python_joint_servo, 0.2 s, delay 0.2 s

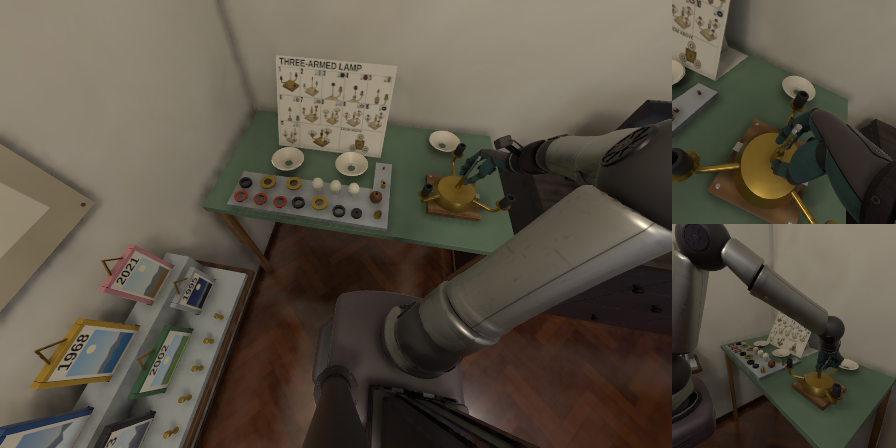R joints 44 29 12 95 40 43 -54, 541 -174 890, -6 33 -94, 100 1 -6, 22, tips 15 28 124, 24 65 126, 6 66 126, -10 40 64, -22 39 57. Torso joints 558. Base. Camera 8 162 1427, 49 7 -87, 14 -99 0
arm.servo_j([0.760, 0.501, 0.218, 1.664, 0.698, 0.750, -0.936])
arm.gripper.move(0.022)
arm.move_thumb(0.015, 0.028, 0.124)
arm.move_index(0.024, 0.065, 0.126)
arm.move_middle(0.006, 0.066, 0.126)
arm.move_ring(-0.010, 0.040, 0.064)
arm.move_little(-0.022, 0.039, 0.057)
torso.move(0.558)
base.move(0.000, 0.000, 0.000)

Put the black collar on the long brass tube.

arm.servo_j([0.722, 0.365, 0.179, 1.554, 0.603, 0.934, -0.760])
arm.gripper.move(0.043)
arm.move_thumb(0.015, 0.016, 0.124)
arm.move_index(0.024, 0.076, 0.126)
arm.move_middle(0.006, 0.077, 0.126)
arm.move_ring(-0.010, 0.040, 0.066)
arm.move_little(-0.021, 0.039, 0.059)
